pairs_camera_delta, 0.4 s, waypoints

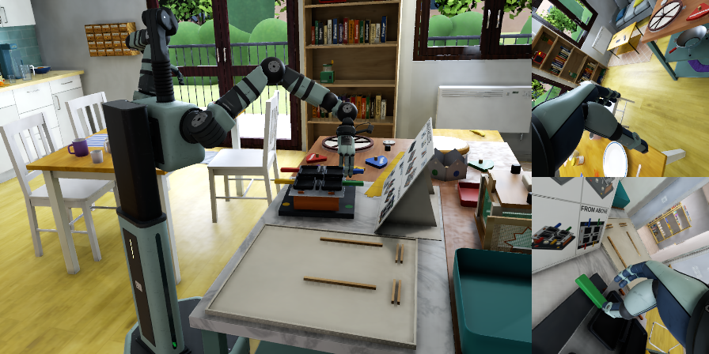R 273 -19 1485, -1 93 36, -14 36 -92, 40, tips 13 13 104, 20 65 106, 5 66 105, -9 34 55. L -426 -425 2053, 5 93 36, -73 28 -62, 81, tips 13 10 103, 18 -89 104, 3 -89 105, -11 -90 102. Base. Camera 1518, -5 -93 -36

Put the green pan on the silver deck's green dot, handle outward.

R: position x=+6 y=-19 z=-76 rotation rx=+0.0 ry=+0.9 rz=-2.2 grip=+1 thumb thumb_x=+0 thumb_y=+0 thumb_z=+0 index index_x=+0 index_y=+0 index_z=+0 middle middle_x=+0 middle_y=+0 middle_z=+0 ring ring_x=+0 ring_y=+1 ring_z=+0 | L: position x=+0 y=+0 z=+0 rotation rx=+0.0 ry=+0.0 rz=+0.0 | base forward=+0 left=+0 turn_left=+0.0
